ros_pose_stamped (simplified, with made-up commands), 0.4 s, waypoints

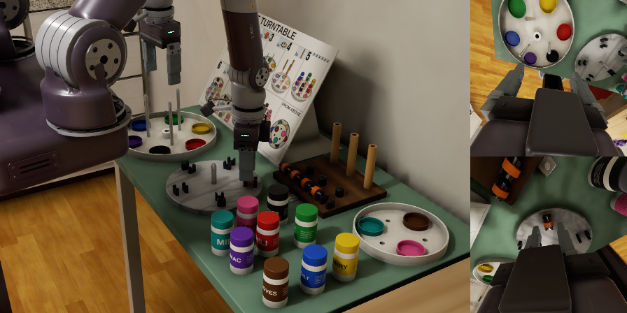R 425 -131 55, 0 0 -100, -70 -71 0, 35. L 388 144 202, 0 0 -100, 0 -100 0, 94. Base. Camera -275 -1000 704, 53 69 -48, 79 -61 0
right_pose: {position: {x: 0.4250, y: -0.1307, z: 0.0548}, orientation: {x: -0.925, y: 0.380, z: 0.000, w: 0.002}}
right_gripper: {position: 0.0349}
left_pose: {position: {x: 0.3884, y: 0.1436, z: 0.2016}, orientation: {x: 1.000, y: 0.000, z: -0.001, w: 0.000}}
left_gripper: {position: 0.0940}
base: {forward: 0.0000, left: 0.0000, turn_left: 0.000}

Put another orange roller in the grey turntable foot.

right_pose: {position: {x: 0.4452, y: -0.1587, z: 0.0739}, orientation: {x: -0.876, y: 0.482, z: 0.000, w: 0.001}}
base: {forward: 0.0001, left: 0.0001, turn_left: 0.000}
